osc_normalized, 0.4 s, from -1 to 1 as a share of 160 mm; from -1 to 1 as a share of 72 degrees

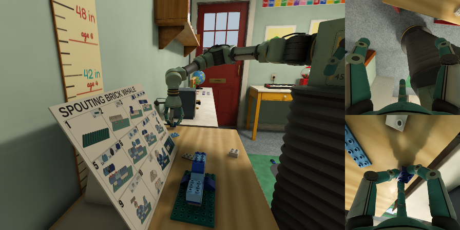R 393 -600 32, 0 0 -100, -59 -81 0, 24, tips 0 -16 143, 21 7 145, -21 8 145. L 345 113 325, 0 0 -100, 10 -100 0, 142, tips 0 82 147, 71 -41 147, -71 -41 147. Base. Camera 806 230 334, -43 -86 -27, -90 44 0

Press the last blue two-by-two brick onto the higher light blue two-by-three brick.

[0.177, 0.463, 0.243, -0.001, 0.000, -0.007, 0.87, 0.000, 0.000, 0.000, 0.000, 0.000, 0.000, 0.000, 0.000, 0.000, 0.000, 0.000, 0.000, 0.000, 0.000, 0.000, -1.00, 0.000, 0.000, 0.000, 0.000, 0.000, 0.000, 0.000, 0.000, 0.000, 0.000, 0.000, 0.000]
